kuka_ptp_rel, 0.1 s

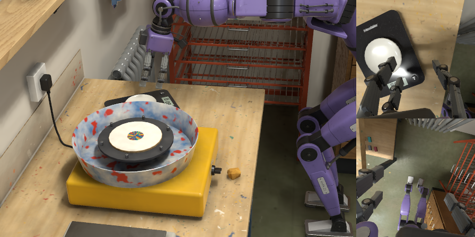R joints 152 41 -81 78 -61 101 -107, 554 97 1142, 0 0 -100, 0 -100 0, 128. L joints -41 127 69 71 103 -71 30, 677 484 960, 25 9 -96, 34 -94 -1, 75. Torso joints 320. Camera 240 2146 1888, 17 -82 -54, -98 -18 -3

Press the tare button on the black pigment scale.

L: PTP_REL {A1 -0.36, A2 0.15, A3 -0.33, A4 0.80, A5 -0.19, A6 0.88, A7 0.88}
L: GRIP(54.1)
